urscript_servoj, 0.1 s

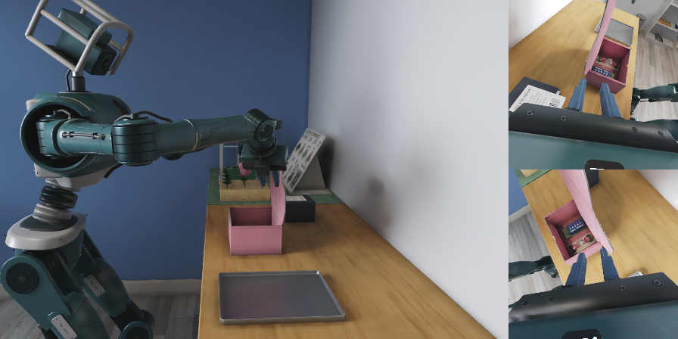R joints 94 49 -90 89 -64 59 -38, 556 -147 230, 21 61 -76, 95 -32 1, 26. L joints 55 47 -34 71 110 -85 -65, 562 257 204, 16 -82 -55, -98 -20 2, 26. Torso joints 381. Base. Camera 424 -1323 473, 7 98 -18, 100 -7 1
servoj([1.6368, 0.8574, -1.5648, 1.5468, -1.1256, 1.0329, -0.6628]) # right
rq_move(195) # right
servoj([0.9516, 0.8162, -0.5870, 1.2372, 1.9229, -1.4802, -1.1329]) # left
rq_move(195) # left
set_torso([0.381])
set_base([0.000, 0.000, 0.0000])

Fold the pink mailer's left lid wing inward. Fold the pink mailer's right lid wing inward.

servoj([1.6073, 0.7476, -1.5206, 1.3201, -1.0361, 1.1911, -0.9283]) # right
servoj([1.0950, 0.6424, -0.6530, 0.9231, 1.8790, -1.6171, -1.3400]) # left
